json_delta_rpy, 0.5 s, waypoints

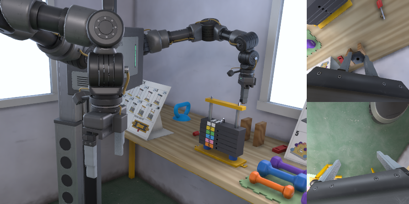R 353 -550 1015, 0 0 -100, 0 100 0, 110. L 596 363 986, 0 1 -100, -31 95 1, 36. Base. Camera 657 -1067 1308, -34 91 -25, 93 36 3

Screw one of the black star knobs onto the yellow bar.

{"right": {"position": {"x": -0.1, "y": -0.3, "z": -0.2}}, "left": {"position": {"x": 9.9, "y": -178.8, "z": 87.6}, "rotation": {"roll": -0.1, "pitch": 0.0, "yaw": -11.6}, "grip": 0.23}}
